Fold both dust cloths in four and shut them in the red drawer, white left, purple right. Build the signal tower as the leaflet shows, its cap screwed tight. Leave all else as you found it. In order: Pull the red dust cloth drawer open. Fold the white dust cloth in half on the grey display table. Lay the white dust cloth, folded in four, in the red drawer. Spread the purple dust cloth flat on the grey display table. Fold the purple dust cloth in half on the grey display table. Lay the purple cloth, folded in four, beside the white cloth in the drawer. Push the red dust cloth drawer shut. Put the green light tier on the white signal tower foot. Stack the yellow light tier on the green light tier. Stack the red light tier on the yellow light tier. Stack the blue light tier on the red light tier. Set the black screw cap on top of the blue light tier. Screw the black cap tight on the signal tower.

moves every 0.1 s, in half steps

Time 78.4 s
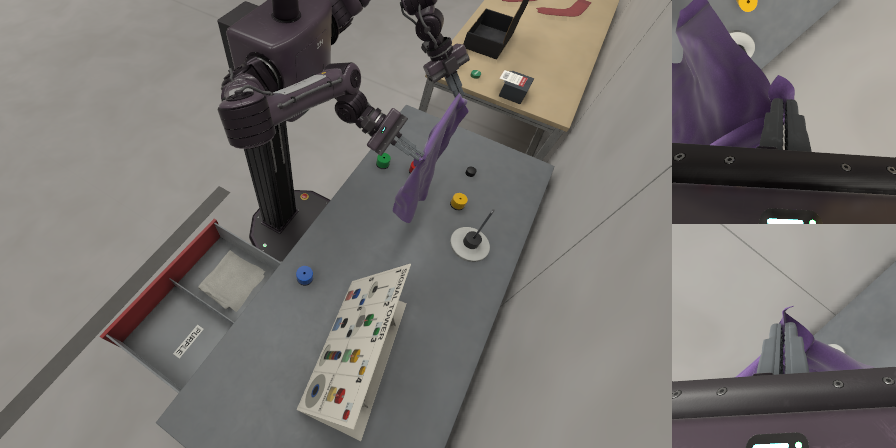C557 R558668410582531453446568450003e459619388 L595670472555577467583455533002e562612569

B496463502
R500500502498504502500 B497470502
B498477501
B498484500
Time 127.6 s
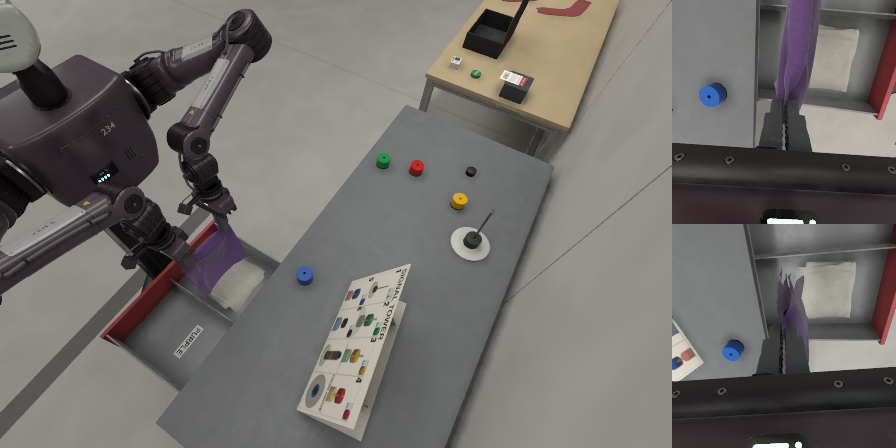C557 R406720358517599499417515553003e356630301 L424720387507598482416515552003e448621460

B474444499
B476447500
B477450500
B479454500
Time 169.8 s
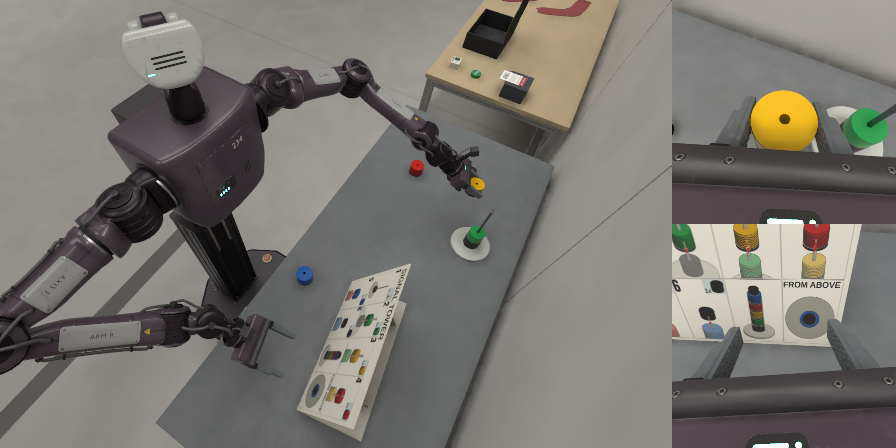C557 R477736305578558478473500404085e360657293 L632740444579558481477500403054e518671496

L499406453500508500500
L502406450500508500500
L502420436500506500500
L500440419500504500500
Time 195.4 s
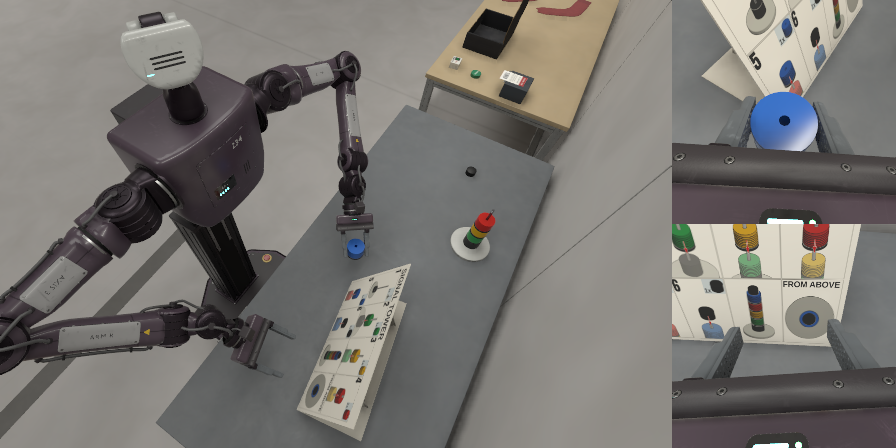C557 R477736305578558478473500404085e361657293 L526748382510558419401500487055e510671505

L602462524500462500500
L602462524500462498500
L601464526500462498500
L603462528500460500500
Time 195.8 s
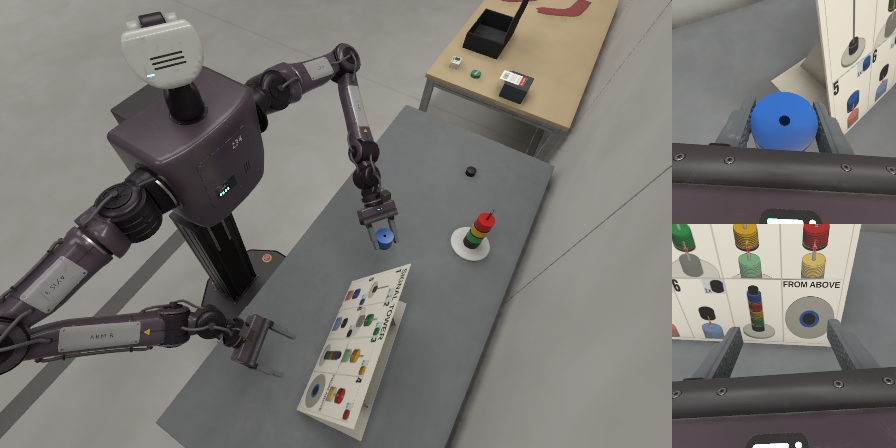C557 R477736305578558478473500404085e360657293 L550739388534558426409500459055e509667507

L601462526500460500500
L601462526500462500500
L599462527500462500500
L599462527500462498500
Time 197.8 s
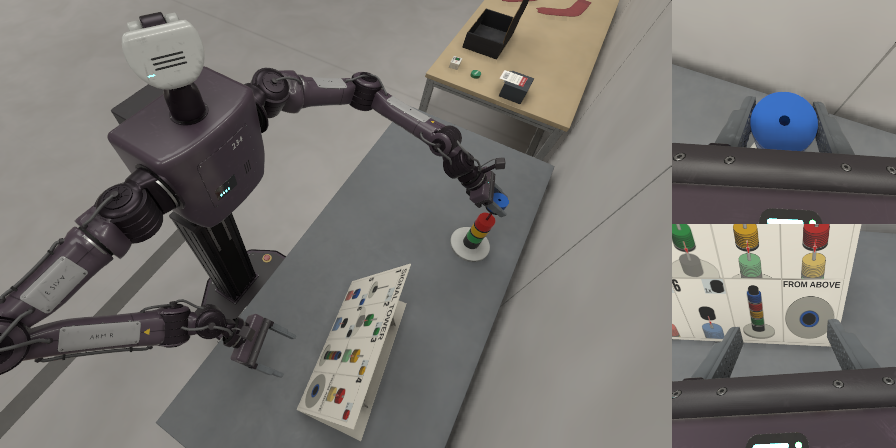C557 R477736305578558478473500404085e360657293 L635720411578558476470500405055e526673482

hold
hold
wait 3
L496496501
hold
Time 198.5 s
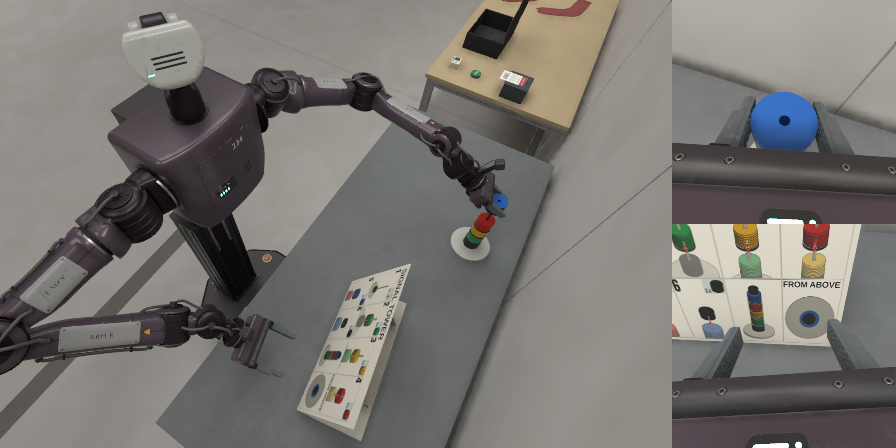C557 R477736305578558478473500404085e360657293 L635720411578558476470500405055e526673482

L496496501
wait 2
L498498500
L500500498
L500502498
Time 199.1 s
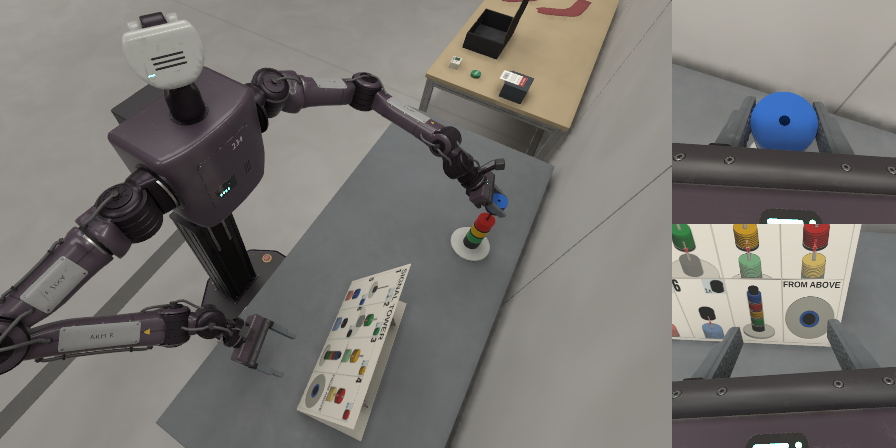C557 R477736305578558478473500404085e360657293 L635720411578558476470500405055e526673482

L498504500
L498506502
L498508502
L498510502
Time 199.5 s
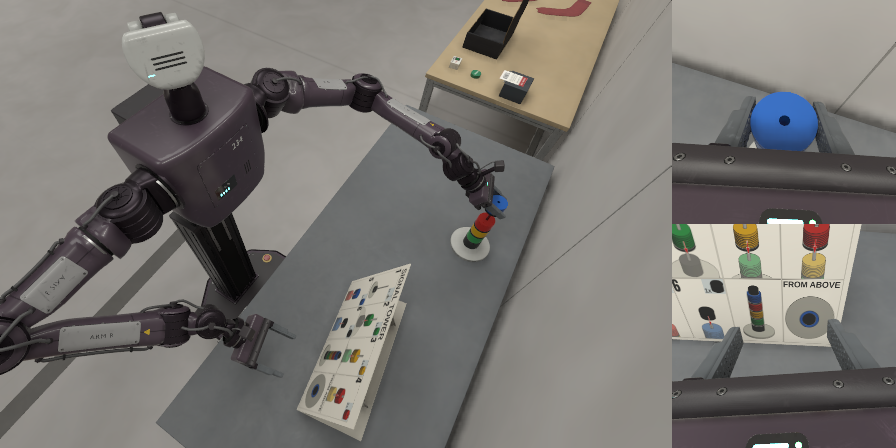C557 R477736305578558478473500404085e360657293 L635722410578558476470499405055e526674481

L498510502
L498508500
hold
hold
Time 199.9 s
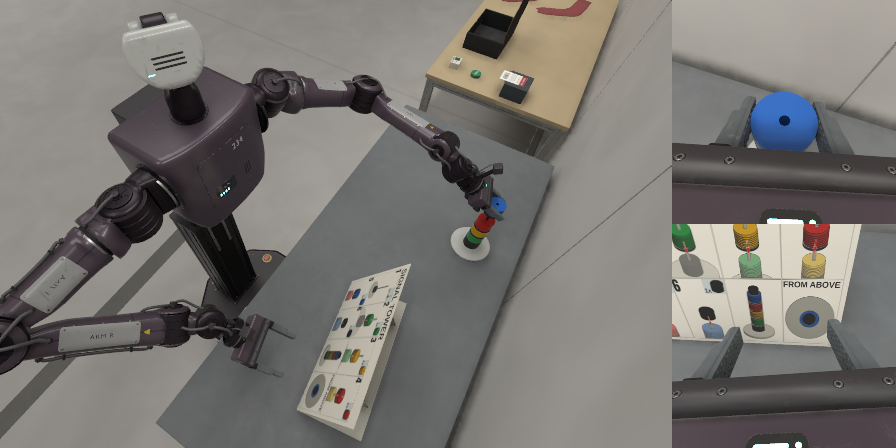C557 R477736305578558478473500404085e360657293 L635724410578558476470500405055e526675481

L496498501
hold
L498500502
L498518502
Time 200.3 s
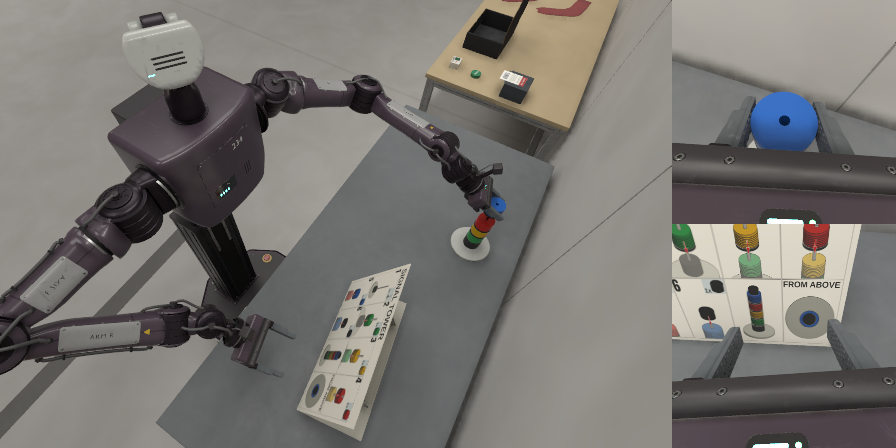C557 R477736305578558478473500404085e360657293 L635725410578558476470499405055e526675481

L498536500
L498540500
L498532502
L496522501
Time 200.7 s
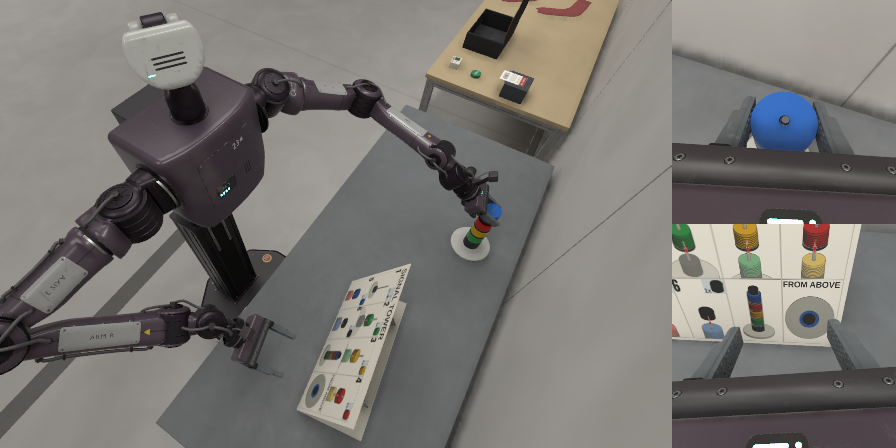C557 R477736305578558478473500404085e360657293 L635733410578558476470499405055e525677479

L496518501500500500530
L498510502
hold
hold
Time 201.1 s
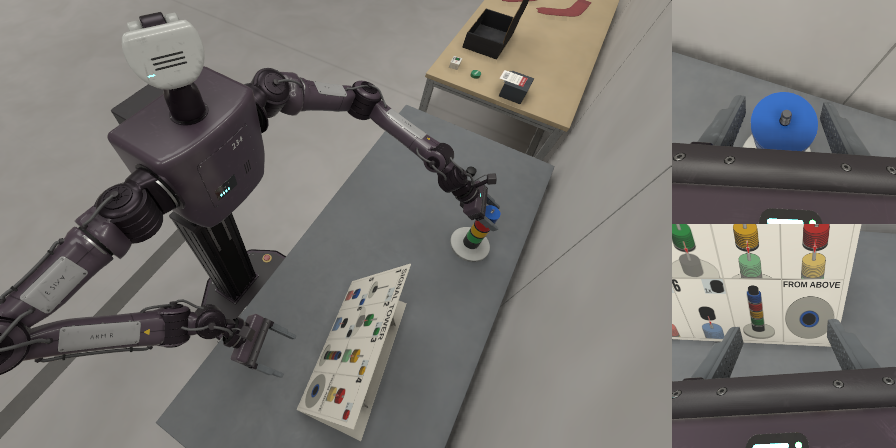C557 R477736305578558478473500404085e360657293 L635735410578558476470500405082e525678479

hold
hold
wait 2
R503480492501502504500 L487496504
R511460483503502509500 L475496506
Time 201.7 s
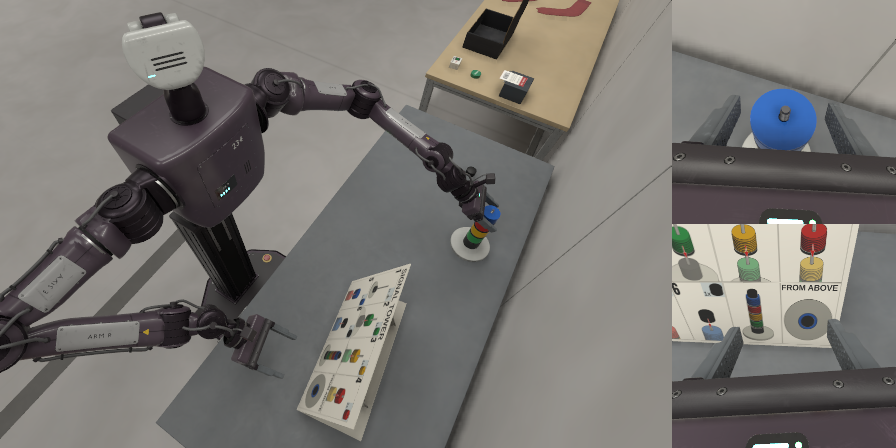C557 R478733303577560478472500404085e359657294 L633735411578558476470500405085e525678480

R514440476504504511500 L464494513
R517424468506506515500 L457492516
R520414461505508519500 L453492517
R520414459505508519500 L451492515500500500480
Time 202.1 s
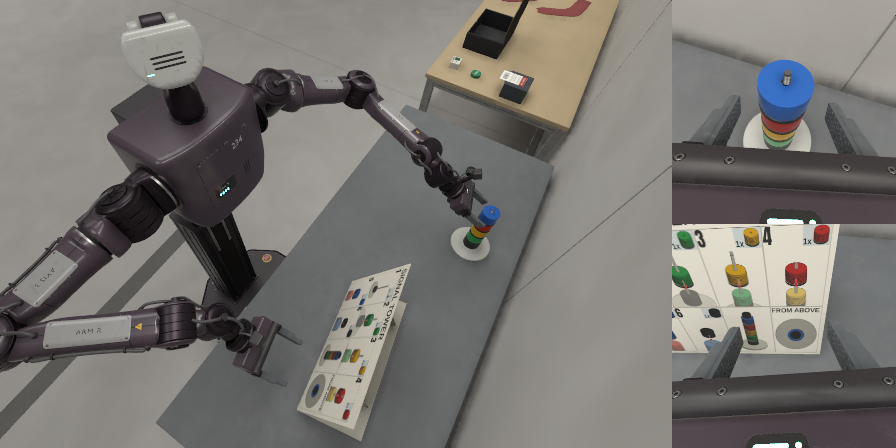C557 R483716296569569477468500405085e361655293 L624734414578558476470500404085e522676488

R518422462505508517500 L449498514497494504500
R515434470506506515500 L447502514495486509500
R509456481504504511500 L445512514491472517500
R503476492501502506500 L442522511488462523500
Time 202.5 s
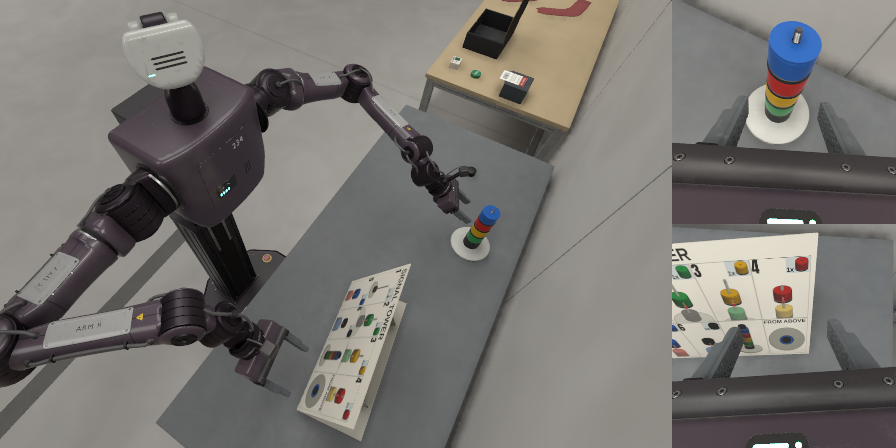C557 R486704290561576477464500407085e370649288 L612736417575564484486492401065e519675493

R500490498 L442526507486456524500
L444528508484454526500e511522469
L446528508484454528500
L446528506484454528500
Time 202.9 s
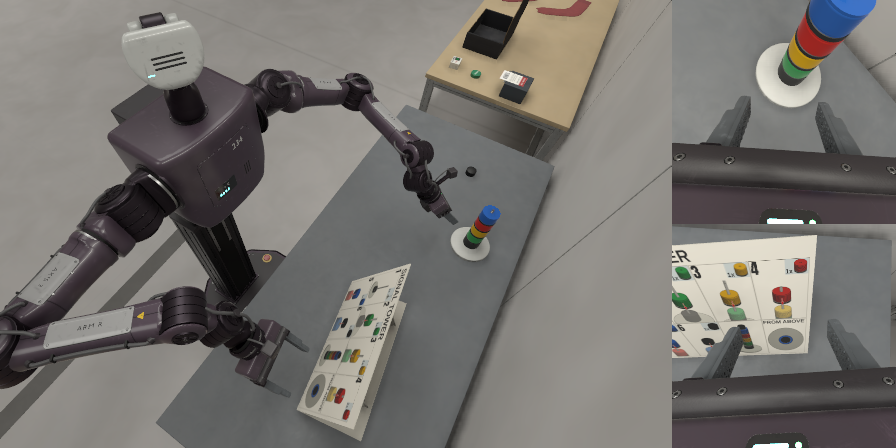C557 R486703290560576477464500407085e372648287 L600742418564577499522480405065e520679489

L445530506486456528500
L443530505486456528500
L443528505486454528500
L441528503484454528500e510516459
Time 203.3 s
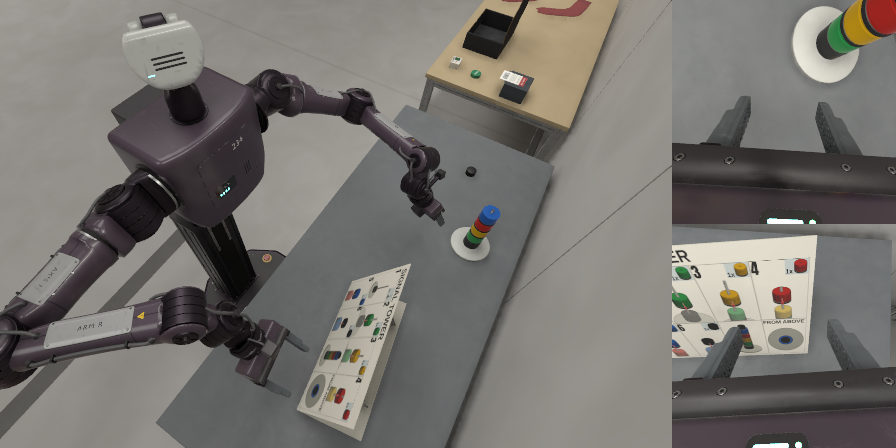C557 R486703290560576477464500407085e372648287 L588749419546589508557478421065e521686481

L441528501484454528500e519490470
L441526503486454528500e525462482
L441526503486454528500e524454489
L443526505486454528500e515468496
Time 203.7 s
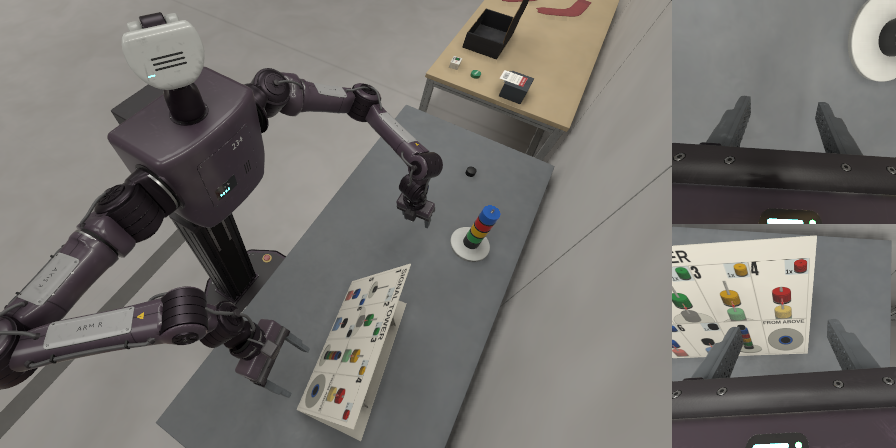C557 R486703290560576477464500407085e372648287 L575755419524597509584484448065e525680478

L443526503484456528500e508482499
L443524501484456528500e504486503
L449518500486462524500e501490504
L460514498489470519500e501492504
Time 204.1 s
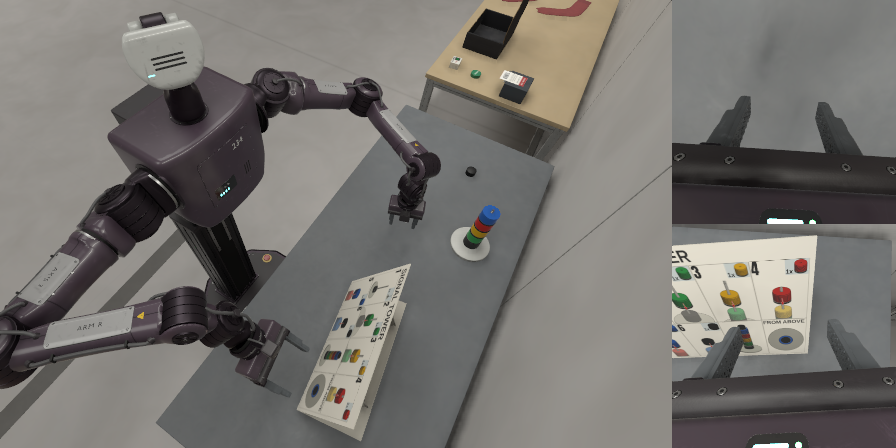C557 R486703290560576477464500407085e372648287 L564760419503600502597497478065e526676480

L478508499494482511500
L492502501
hold
hold
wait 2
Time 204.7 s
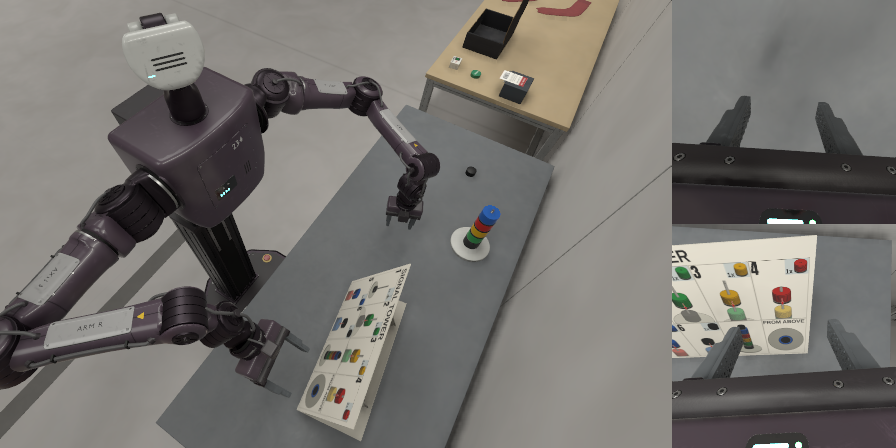C557 R486703290560576477464500407085e372648287 L562761419500600500599500483065e526676480

hold
L500500502
hold
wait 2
R497498504 B500501500
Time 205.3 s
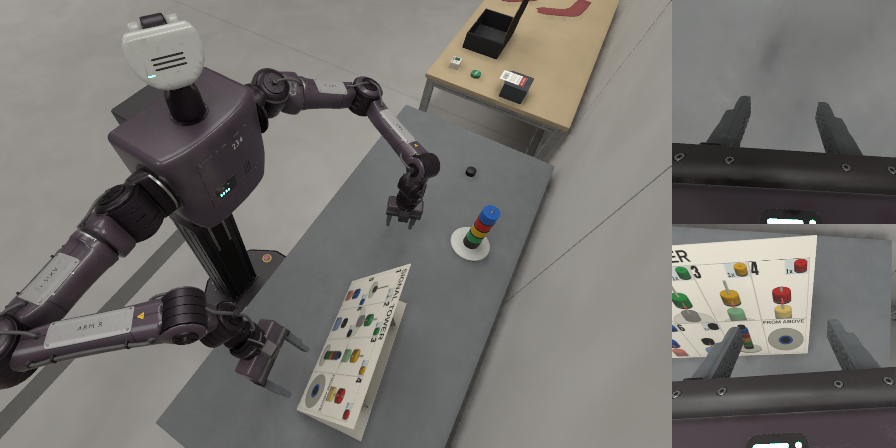C557 R486703290560576477464500407085e372648287 L562761419500600500599500483065e526676480

B502507500
R500498502 B504515500
L501502504498500500500 B506522500
B508530501
